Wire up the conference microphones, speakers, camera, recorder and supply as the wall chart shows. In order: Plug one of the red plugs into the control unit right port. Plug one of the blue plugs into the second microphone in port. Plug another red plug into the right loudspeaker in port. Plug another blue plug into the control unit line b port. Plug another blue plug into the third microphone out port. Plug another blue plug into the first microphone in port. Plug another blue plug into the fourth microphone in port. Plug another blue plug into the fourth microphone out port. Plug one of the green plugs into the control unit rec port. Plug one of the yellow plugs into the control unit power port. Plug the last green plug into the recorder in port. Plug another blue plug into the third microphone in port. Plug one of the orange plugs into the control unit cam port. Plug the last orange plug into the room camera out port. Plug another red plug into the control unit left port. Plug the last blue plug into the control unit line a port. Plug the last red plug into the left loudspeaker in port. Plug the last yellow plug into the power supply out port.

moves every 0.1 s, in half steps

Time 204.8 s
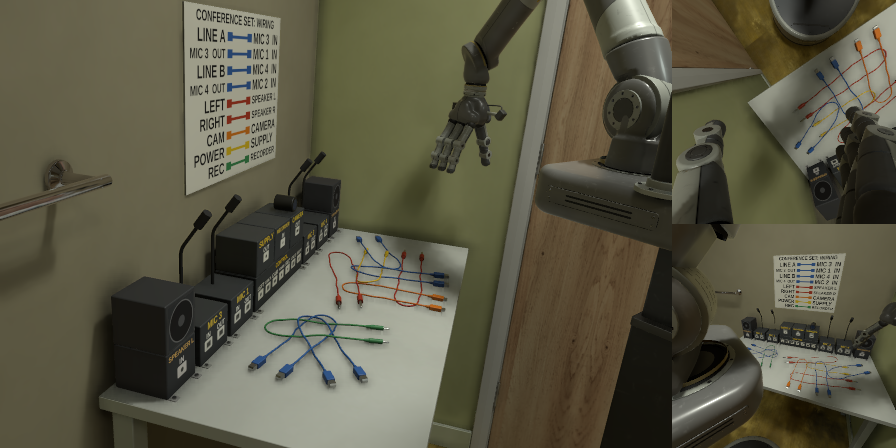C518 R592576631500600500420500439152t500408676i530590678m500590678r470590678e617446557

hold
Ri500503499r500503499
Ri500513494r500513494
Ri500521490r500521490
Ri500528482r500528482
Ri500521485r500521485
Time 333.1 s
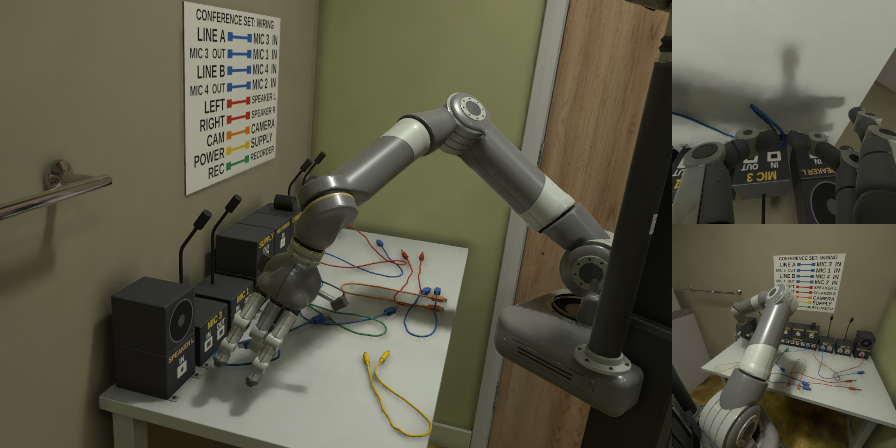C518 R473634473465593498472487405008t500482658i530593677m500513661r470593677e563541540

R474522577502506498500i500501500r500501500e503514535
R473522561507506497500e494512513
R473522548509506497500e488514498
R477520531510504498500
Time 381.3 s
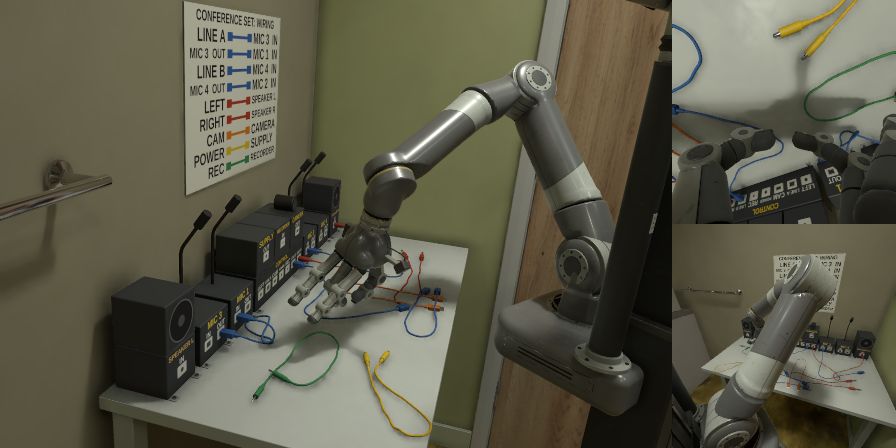C518 R513631514481597512423492436020t500477658i530624657m500520660r470624657e601522556

R535494538506560501500e523472465
R535492538506560499500e519474466
R537492540506560499500e515478468
R535494538504560499500
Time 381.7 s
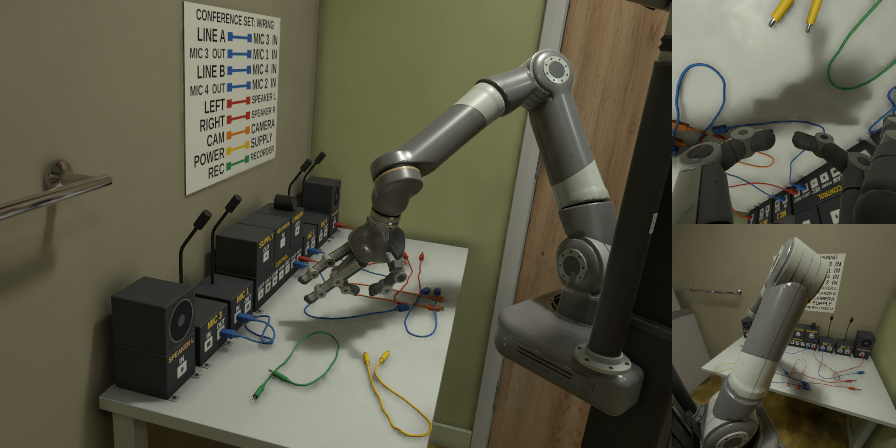C518 R522630523489597523403494478020t500477658i530624657m500520660r470624657e606516549

R535494538505560497500
R535494538505560497500
R535494538505560497500
R537494538505560497500e503496492
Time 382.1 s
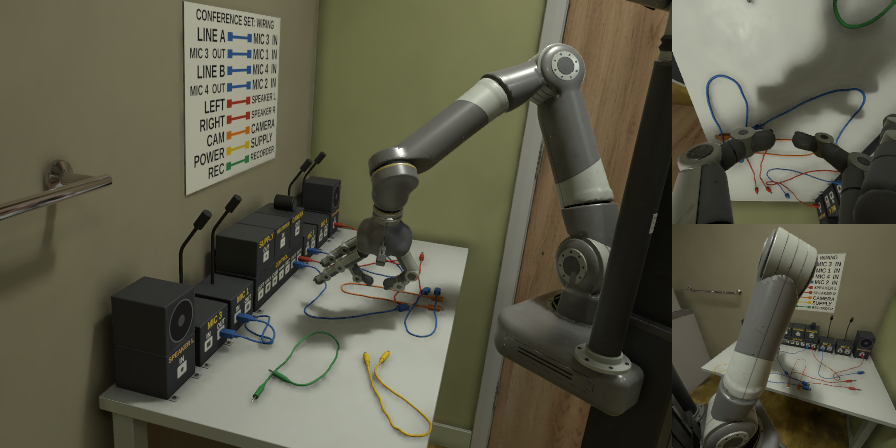C518 R530628532503596528403496525020t500477658i530624657m500520660r470624657e608513544

R535494538505558497500e502500498
R535496540505558495500
R533498535503556494500
R530502531503550496500
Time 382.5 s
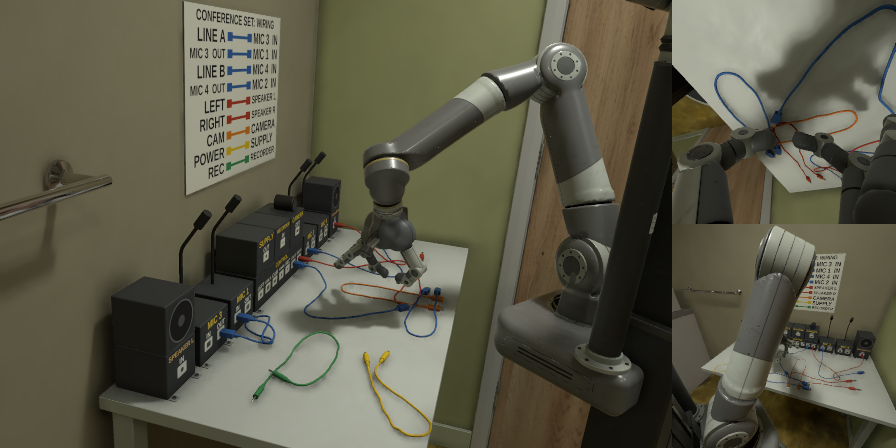C518 R538628540519595526424497565020t500477658i530624657m500520660r470624657e608513543

R526508526503542496500
R519512521501532496500
R512514514500520498500
R507512507500510498500
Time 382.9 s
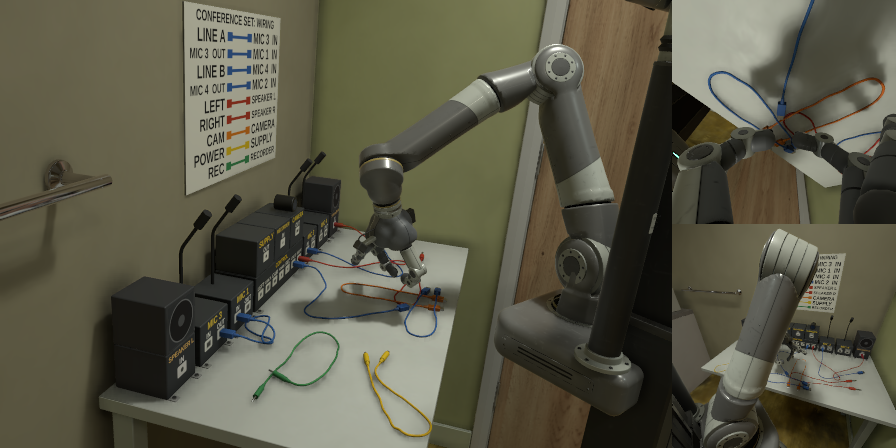C518 R543630544527594521443498582020t500477658i530624657m500520660r470624657e608514545

R504510503500504498500
hold
R502502500
hold
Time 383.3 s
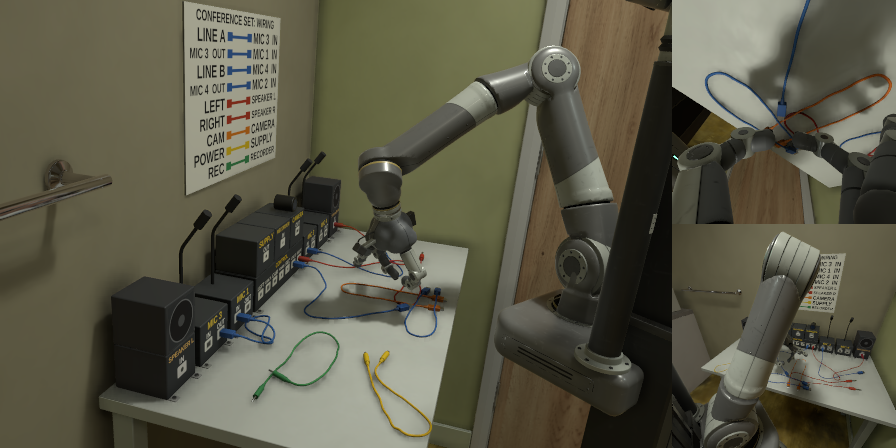C518 R543631545528594520445498583020t500477658i530624657m500520660r470624657e607515546

hold
R500502500e499504508
R500508500
R500518500
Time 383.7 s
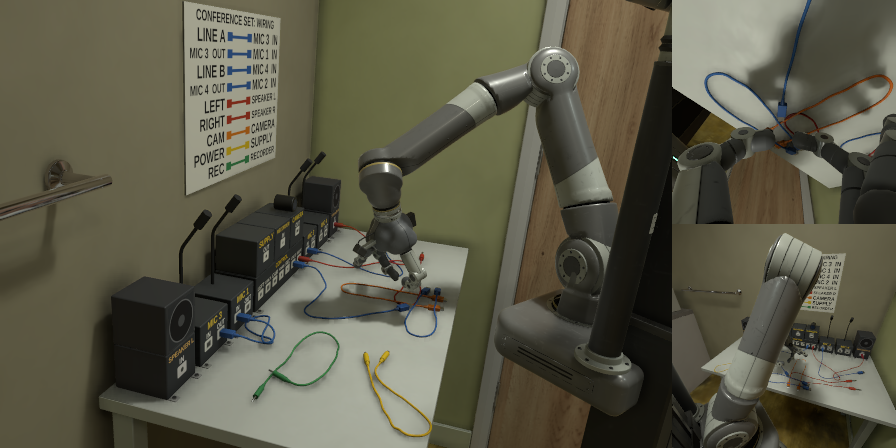C518 R543632545528594520445498583020t500477658i530624657m500520660r470624657e606515547

R498528498
R498538498500498502500
R500544498
R500542498
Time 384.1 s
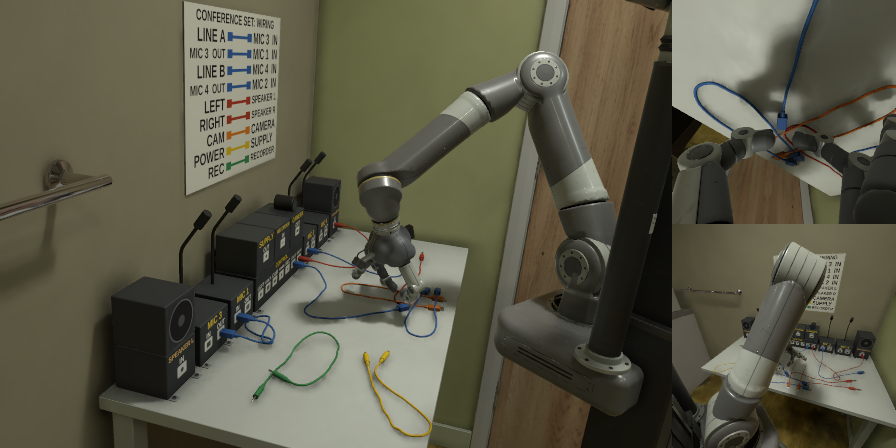C518 R543640544527594520444498583020t500477658i530624657m500520660r470624657e602518551

R500538498
R500530498
R500524500e487514516
R500518502
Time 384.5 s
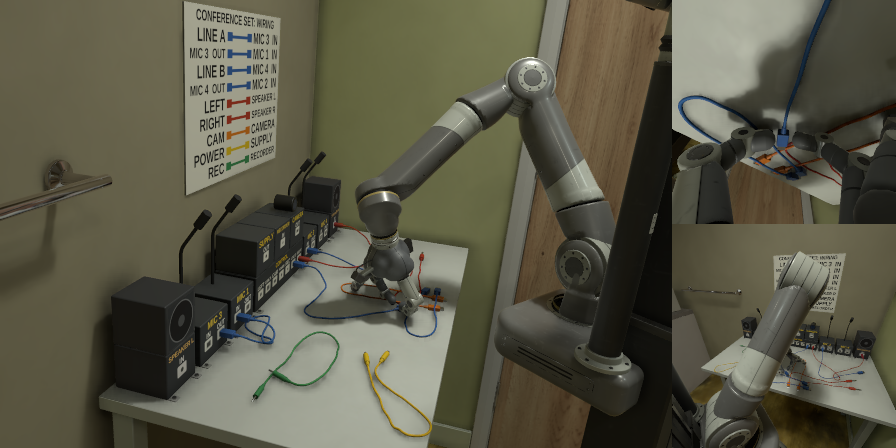C518 R543647544527594521444498583020t500477658i530624657m500520660r470624657e598522554

R500512502
R500506500
R500506500
hold
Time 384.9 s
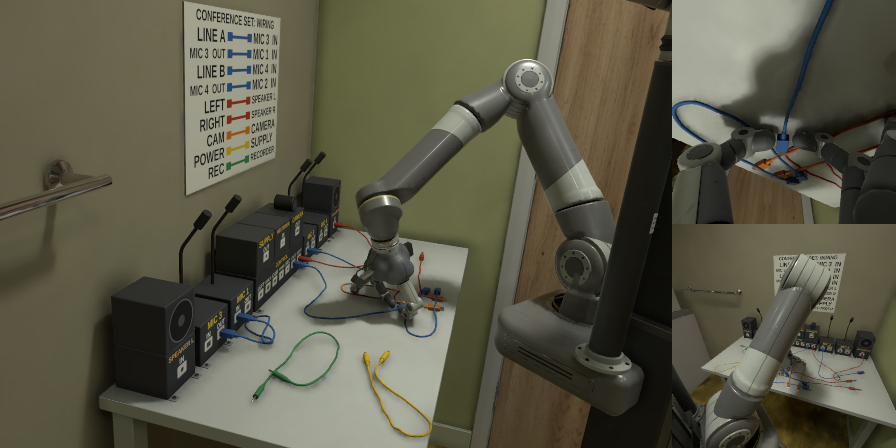C518 R543649544526594521444497583020t500478657i530625656m500520660r470624657e598522555

hold
Rt500504501m500496500
Rt500505501
Rm500495500
Rt500503501m500495501
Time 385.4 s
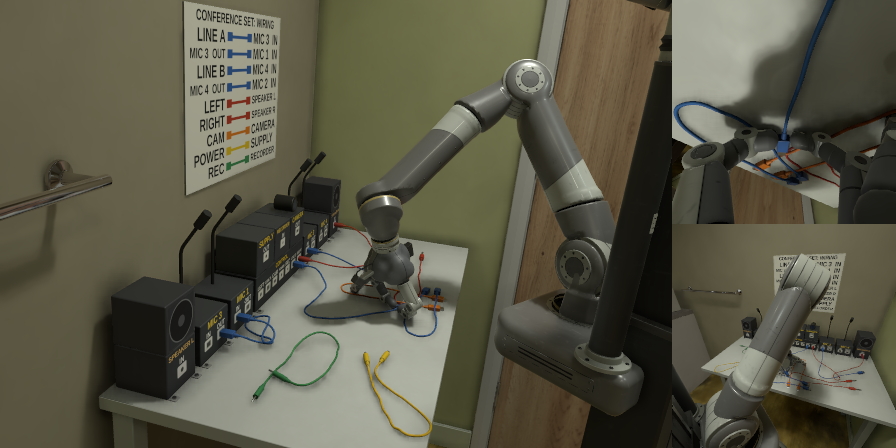C518 R543649544526594521444497583013t500481657i530626656m500517660r470624657e598522555

Rt500498500m500499500
Rt500501499i500497503m500495498r500498503
Rt500505497i500493506m500491495r500495505
Rt500506497m500489494r500493506
Ri500492507m500490495r500492506
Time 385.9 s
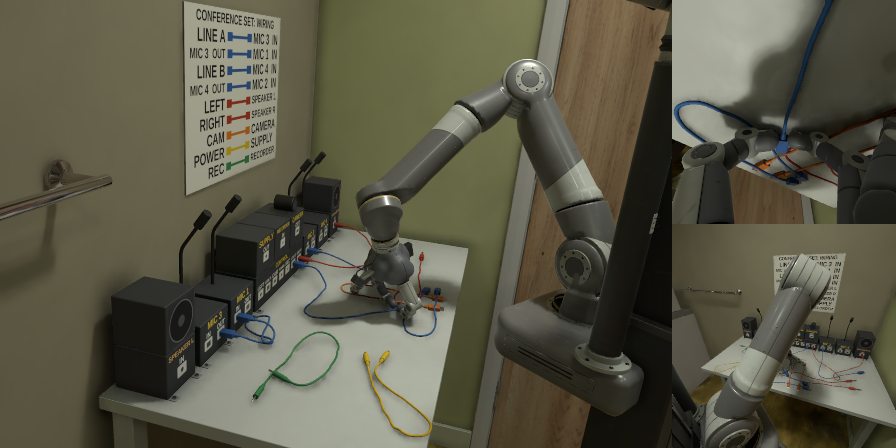C518 R543649544526594521444496583010t500482657i530624657m500514659r470621660e598522555

Rt500506497r500492506
Rr500492506
Ri500492507r500492505
Rt500506498i500491508r500492505
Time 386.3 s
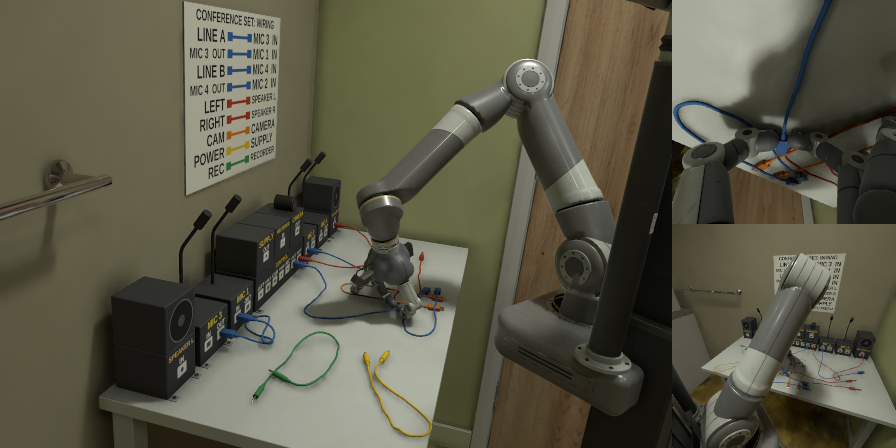C518 R543649544525594522444496583009t500482657i530624658m500514659r470611667e598522555

Ri500490508m500490495r500492505
Ri500490508r500492505
Rt500506497r500492505
Ri500492506r500493504
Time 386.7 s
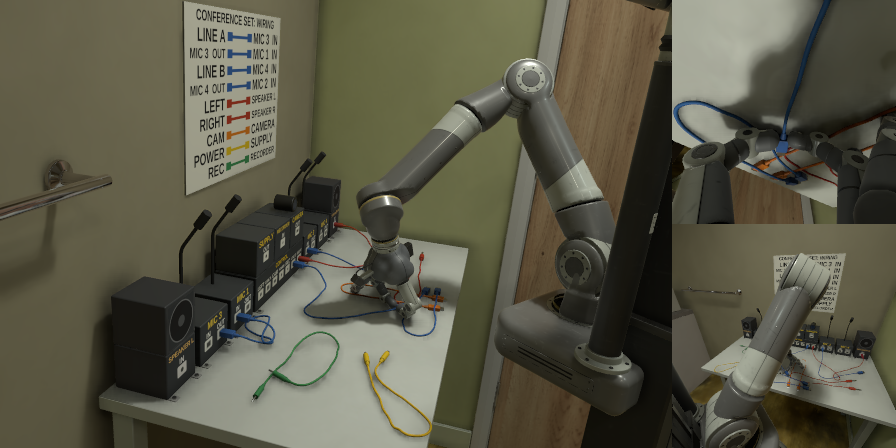C518 R543649544525594522444496583009t500482657i530623659m500514660r470602673e598522554

R504502499
R504500499
R502494498
R498490498
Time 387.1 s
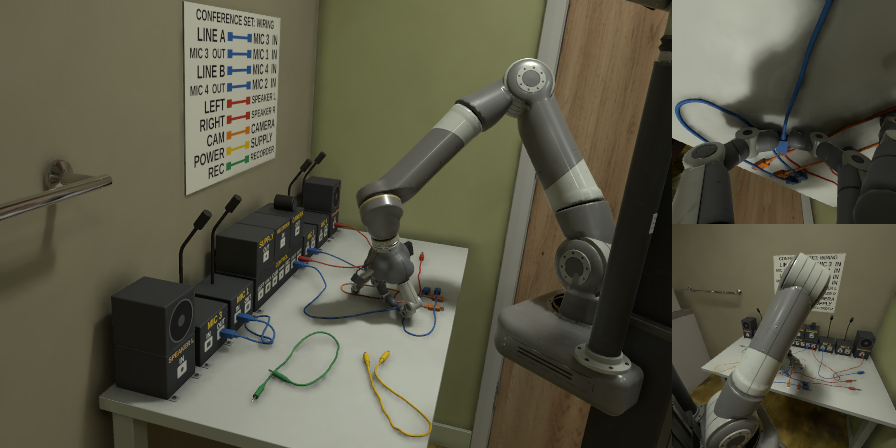C518 R543648544526594521444496583009t500482657i530621660m500514660r470598675e598521554

R491490493500498498500i500492506r500499500
R484492487504496501500i500492506
R476494484506496503500i500492505r500499500
R474494484505496505500t500504499i500492505m500493497r500497501
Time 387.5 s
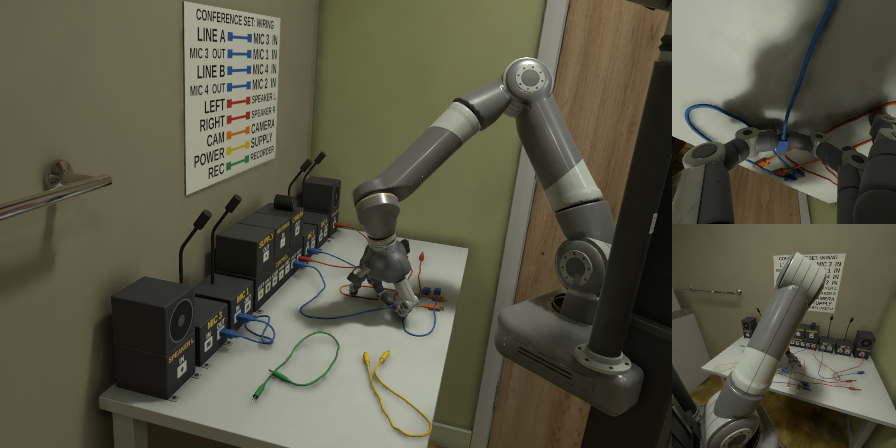C518 R539646542524594524443494582009t500482657i530612667m500514660r470596676e596521552

R478488487505490505500t500503499i500492505m500495498r500498500
R483480489507482505500i500492505r500501499
R489472492509474507500i500492504r500504498
R495470495507470507500i500494503e530476474
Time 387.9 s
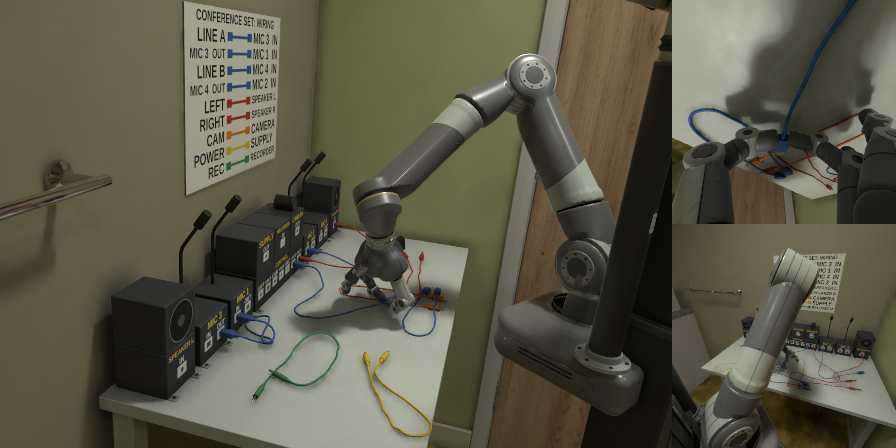C518 R535642540517593532433487573010t500482657i530602672m500515660r470596675e597518547

R500476498505478505500i500496502m500494497
R500488500504488503500t500504498i500497502m500493496r500499501
Ri500496502m500494497r500498501
Rt500503499i500498501m500495498r500499501
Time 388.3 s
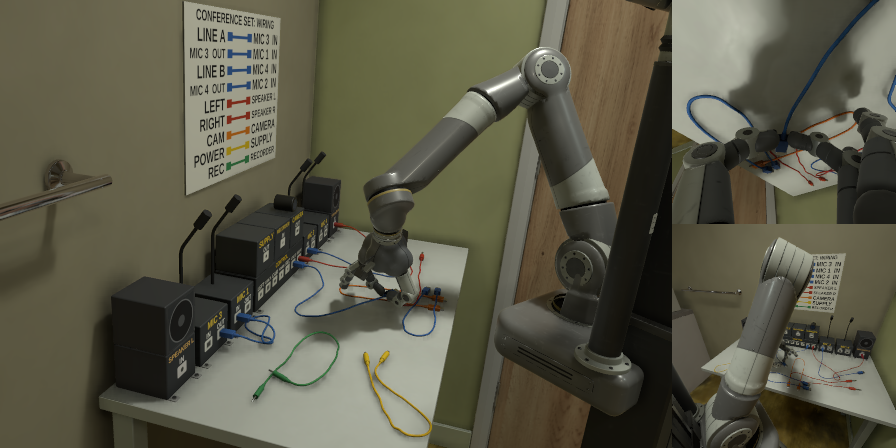C518 R535639539510592537425483564009t500482657i530598675m500515660r470597675e601516544

Ri500501500r500501499
Ri500502499r500502499
R502498500i500503499m500494497r500503499
R504498503t500505497i500500499m500491495r500501500
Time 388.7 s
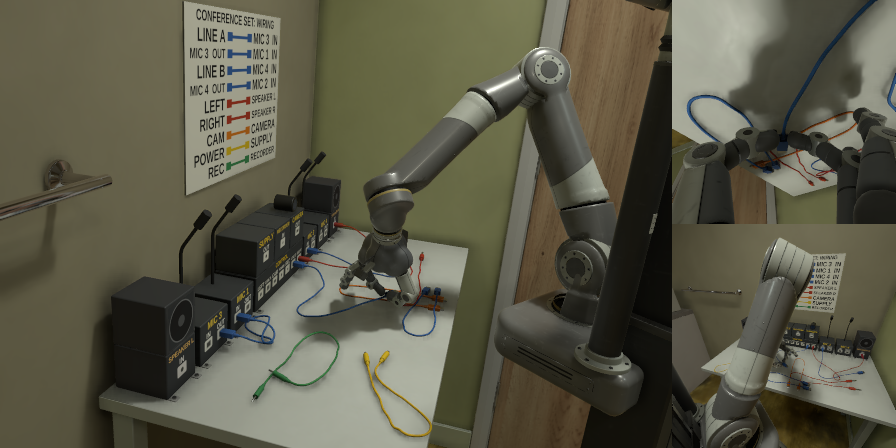C518 R535639539511593536425483564009t500482658i530599675m500514660r470599674e601516544

R505496505498498500500t500506497i500499501r500498501
R515490510498494500500i500497501m500490495
R524482518498490502500i500497501r500497501
R533476523496486501500t500507496i500497501m500489494r500498501e565466455
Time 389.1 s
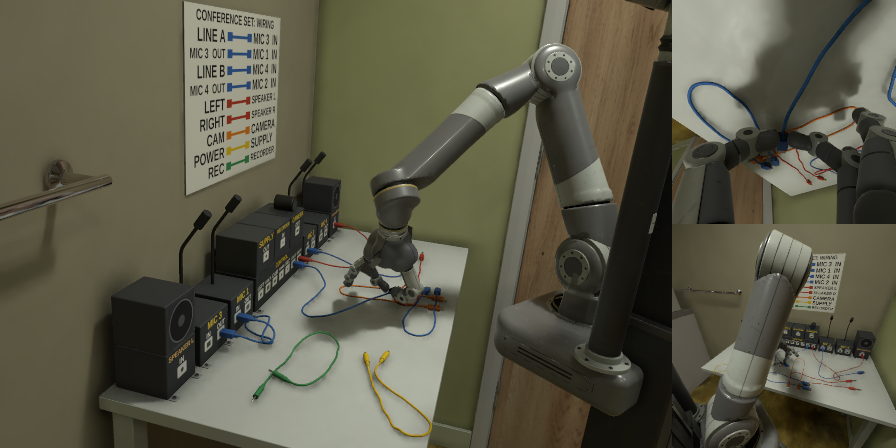C518 R538637542508593536423484561009t500482658i530596675m500514660r470597675e607513542

R538472528496486501500t500508496m500487493r500498501e572458422
R539472526496486501500t500510494m500484491e566462397
R533476523496488501500t500512494m500483490e553472389
R529480521496488501500t500513492m500481488
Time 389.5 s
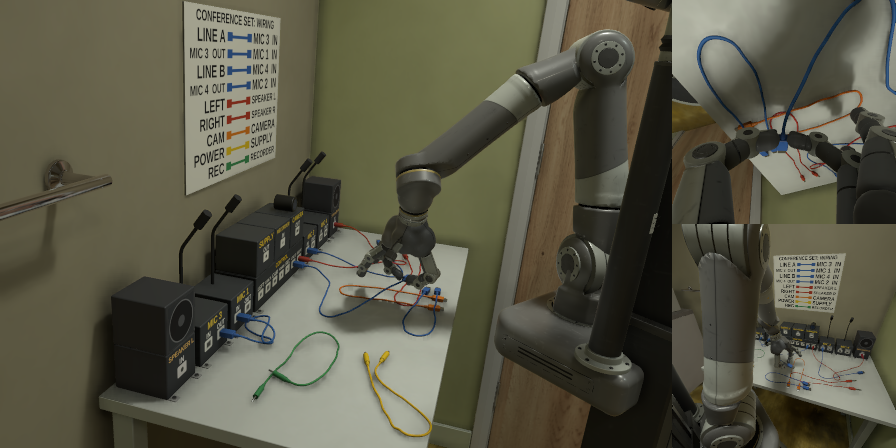C518 R546631547503594533417484553008t500482658i530595676m500514660r470595676e621505520

R529482521498488500500m500480487
R527480520498490500500t500513492e518502395
R534476527496484499500e524506419
R543470539494476501500
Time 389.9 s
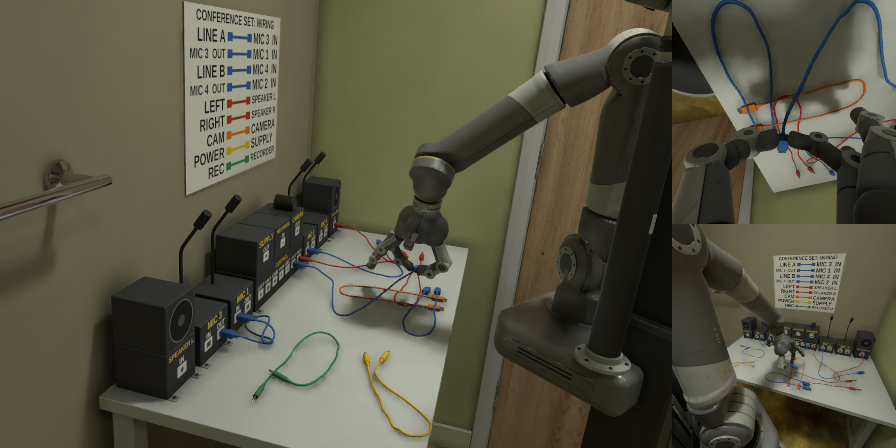C518 R553626553500595531411486544008t500483658i530595676m500514660r470595676e626505496

R546470545496472501500
R541476551496466499500
R537482552496462499500
R532488557498458498500e523496522
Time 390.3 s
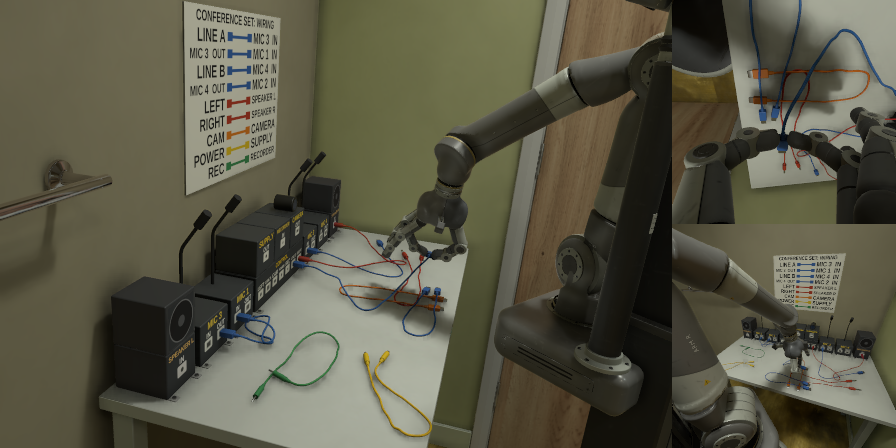C518 R562621563491596526403485521008t500483658i530595676m500514660r470595676e633505489

R527494563500454498500
R522498568500450498500
R516500569502448498500
R508502568502448500500
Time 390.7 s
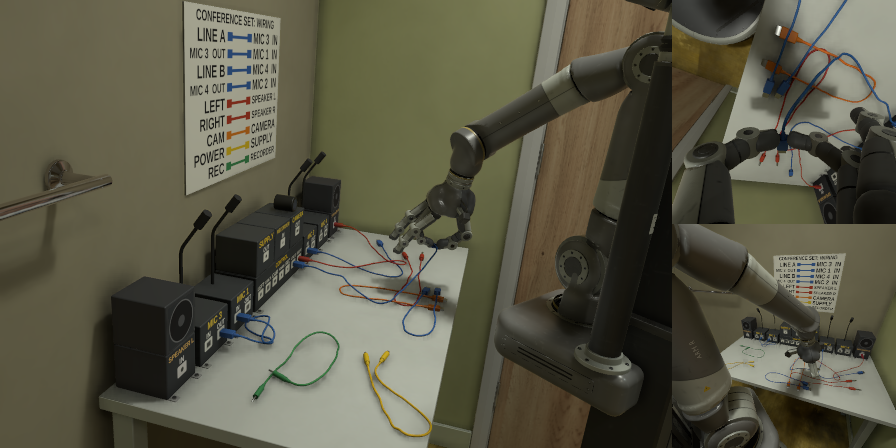C518 R566620578483596521402486483008t500483658i530595676m500514660r470595676e635504499

R494506568502450500500
R479510572504452501500
R461516569504454503500
R446518567506460503500
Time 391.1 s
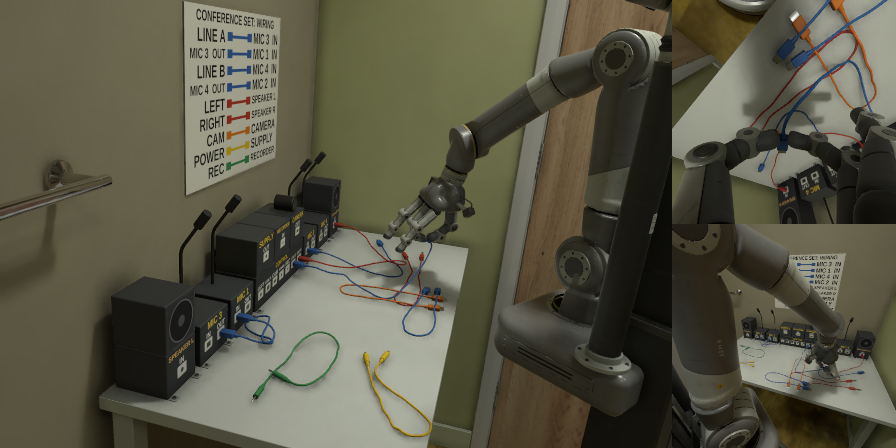C518 R562622593475596514416486448008t500483658i530595676m500514660r470595676e628504515

R436520563506464503500
R432520561505464505500
R430522560505466505500
R428520560503466505500
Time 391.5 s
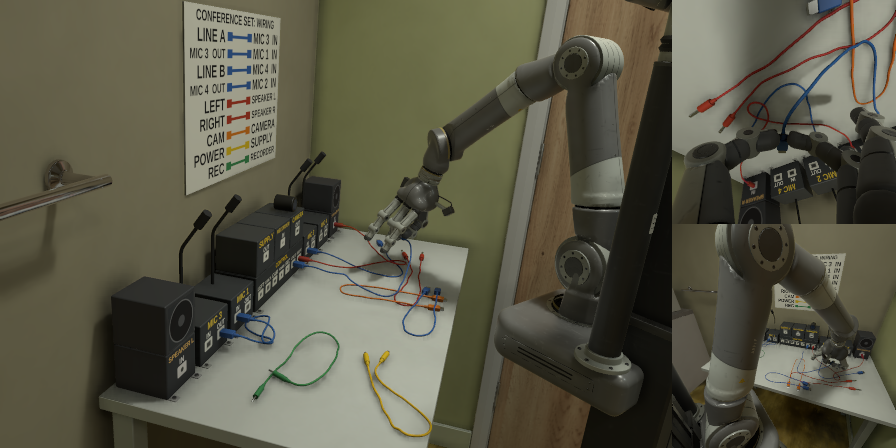C518 R547627607470595510433486427008t500483658i530595676m500514660r470595676e618508534

R429520558503466507500e470534591
R430522560503466507500e475540589
R430520560503466507500e471548587
R427522558503466507500e469554582
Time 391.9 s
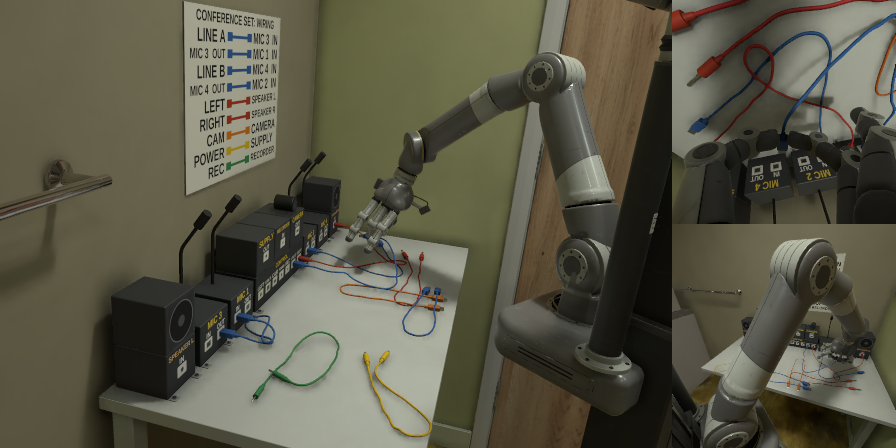C518 R531632621465594502456485411008t500483658i530595676m500514660r470595676e611517554

R431522558505470507500e467556574
R435522555505472505500
R439522545508478503500
R446524536510486501500
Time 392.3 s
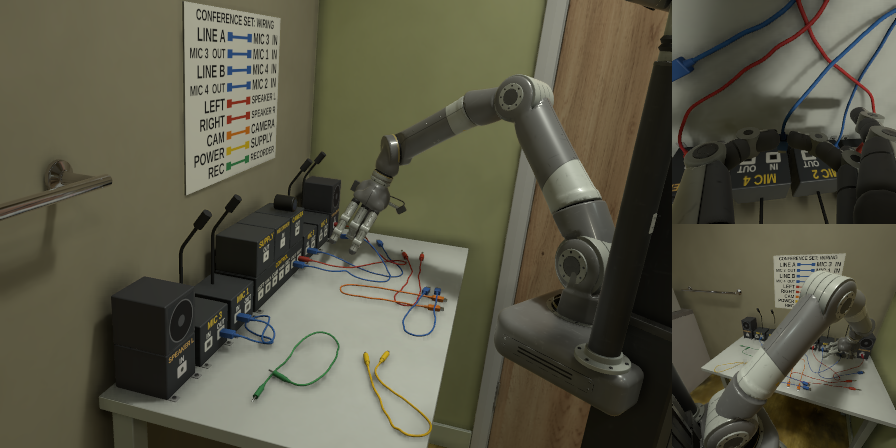C518 R517637633463593497476488404008t500483658i530595676m500514660r470595676e603530569

R456522524512492502500
R467518515510498501500m500480488
R481512507508502499500
R490508502t500512492i500499501m500482490r500499500
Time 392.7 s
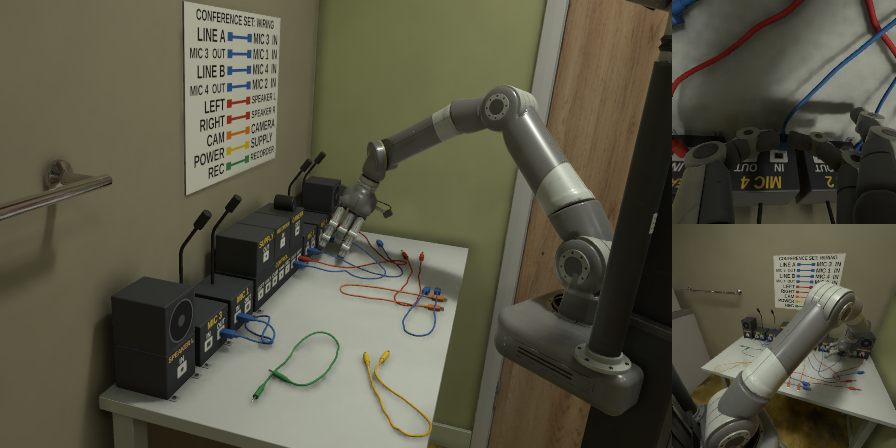C518 R509642637463593502480494402008t500483658i530595676m500514660r470595676e597535572

R496504501t500509495i500498501m500488494r500498501
Rt500507496m500491496
hold
hold
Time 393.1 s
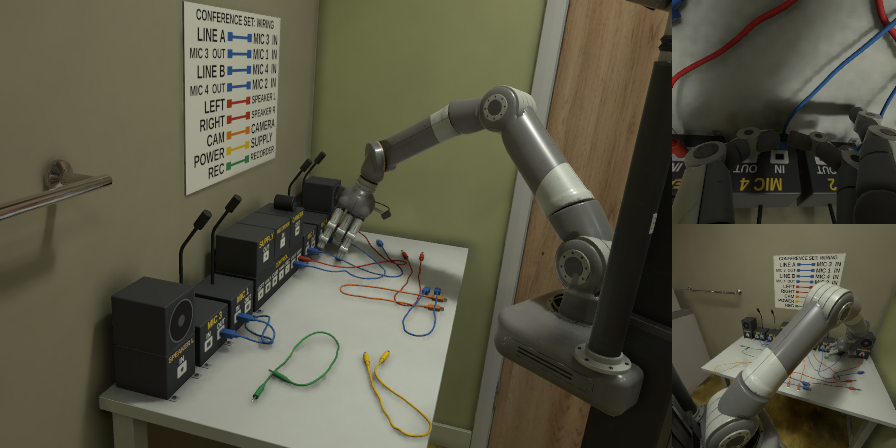C518 R509642637463593503479495402008t500483658i530593677m500514661r470593677e597535572

R500500500502500502500t500506496i500501500m500490495r500501499
R498500500
R498500500499504506500
R498500502499508510500
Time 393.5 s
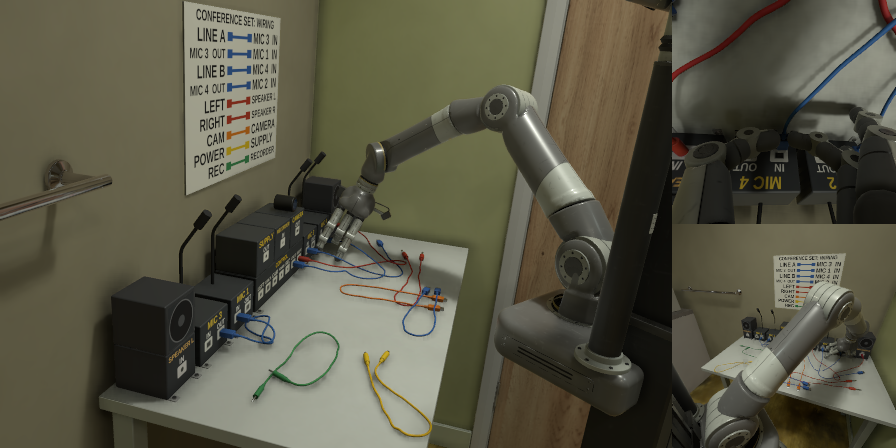C518 R508642637461592504478495403008t500483658i530595677m500514661r470594676e598535572

R499500504501510510500
R496498501500510512500
R496498499501508510500
R500498502501504506500
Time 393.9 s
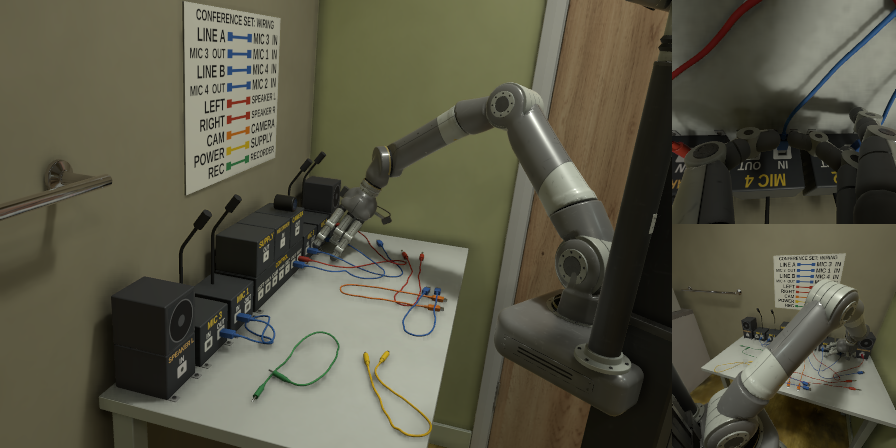C518 R508642638454589507471493404008t500483658i530594677m500514661r470594676e601533572

R498500500499502504500m500490494
hold
hold
hold
